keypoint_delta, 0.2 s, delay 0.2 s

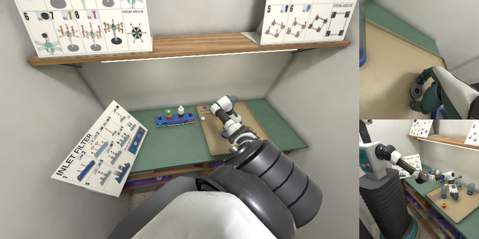R 381 701 537, 0 100 0, 95 0 -30, 50, tips 15 14 125, 24 79 126, 7 79 125, -10 40 66, -21 39 60. Base. Head -38 50. Camera 720, 0 77 64, 100 0 0

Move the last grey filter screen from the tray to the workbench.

R500502500511500496488500503t500506500i500492500m500493500r500500499l500500500 B500500500
